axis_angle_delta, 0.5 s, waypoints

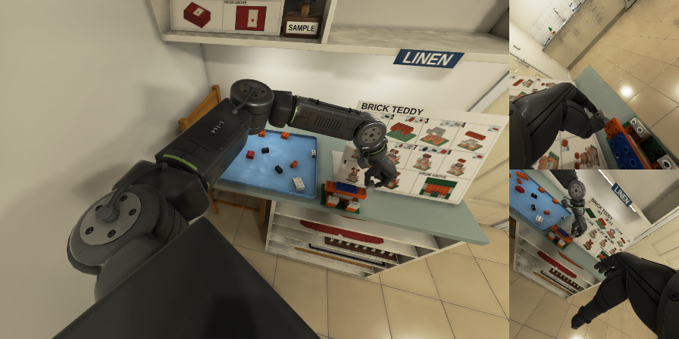R 351 -241 295, 0 0 -100, 92 39 0, 81, tips 13 -10 103, 18 89 104, 3 90 105, -11 90 102, -24 88 86. L 589 0 112, -1 0 -100, -43 90 0, 3, tips 13 -28 104, 13 -50 105, 6 -38 53, -8 -35 47, -18 -35 43. Base. Head 43 49. Camera 111 52 540, 48 45 -75, 68 -73 0

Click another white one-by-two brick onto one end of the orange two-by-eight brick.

right position: 0.0 0.0 0.0; thumb: 0.0 0.0 0.0
left position: -0.1 0.2 0.0; gripper: 0.0; thumb: 0.4 -2.9 -1.4; index: 0.6 2.8 -1.5; middle: 0.0 0.0 0.0; ring: 0.0 0.0 0.0; little: 0.0 0.0 0.0
base: 0.0 0.0 0.0
head: -0.1 0.0
